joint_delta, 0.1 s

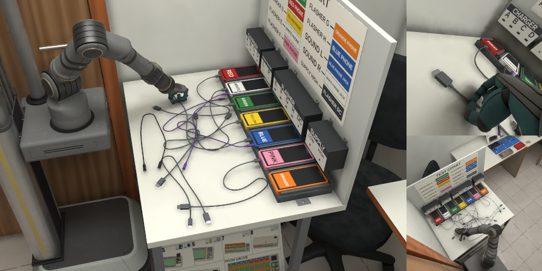R joints 56 38 62 134 55 -16 -79, 444 77 798, -3 14 -99, 98 22 0, 0, tips 15 33 91, 16 44 92, 6 38 53. Torso joints 488. Base. Camera 253 -1234 1760, 16 74 -65, 97 -22 -1

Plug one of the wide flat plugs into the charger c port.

R499500500500501499500500t500503498i500497498m500500501
